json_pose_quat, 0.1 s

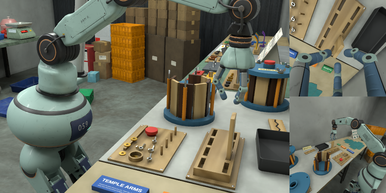R 626 -46 225, -2 1 -100, 100 3 -2, 33, tips 0 -25 146, 21 12 147, -21 12 146. Base. Camera 698 -905 516, -36 87 -33, 92 38 0
{"arm": {"position": [0.626, -0.046, 0.225], "rotation": [0.007, -0.696, -0.718, 0.004], "gripper": 0.033, "thumb": [0.000, -0.025, 0.146], "index": [0.021, 0.012, 0.147], "middle": [-0.021, 0.012, 0.146]}, "base": [0.000, 0.000, 0.000]}

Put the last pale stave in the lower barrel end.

{"arm": {"position": [0.635, -0.055, 0.207], "rotation": [0.002, -0.707, -0.707, 0.001], "index": [0.021, 0.012, 0.146]}}
